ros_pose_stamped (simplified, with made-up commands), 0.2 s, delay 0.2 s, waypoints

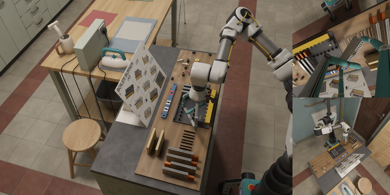R 478 -95 163, -2 -4 -100, 87 50 -4, 122, tips 0 53 154, 65 36 201, -65 37 201. Base. Camera 486 729 1202, 19 -64 -74, -98 -20 -7
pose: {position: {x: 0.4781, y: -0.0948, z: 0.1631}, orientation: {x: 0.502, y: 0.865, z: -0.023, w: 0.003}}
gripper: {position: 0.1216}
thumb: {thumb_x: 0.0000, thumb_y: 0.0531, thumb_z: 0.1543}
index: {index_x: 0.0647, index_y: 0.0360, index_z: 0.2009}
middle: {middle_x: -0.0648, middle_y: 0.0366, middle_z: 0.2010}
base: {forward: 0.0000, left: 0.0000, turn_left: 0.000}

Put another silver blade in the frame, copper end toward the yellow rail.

pose: {position: {x: 0.4749, y: -0.1302, z: 0.1622}, orientation: {x: 0.746, y: 0.665, z: -0.033, w: 0.019}}
gripper: {position: 0.1065}
thumb: {thumb_x: 0.0000, thumb_y: 0.0530, thumb_z: 0.1545}
index: {index_x: 0.0592, index_y: 0.0343, index_z: 0.2013}
middle: {middle_x: -0.0593, middle_y: 0.0358, middle_z: 0.2017}
base: {forward: -0.0001, left: -0.0006, turn_left: 0.000}
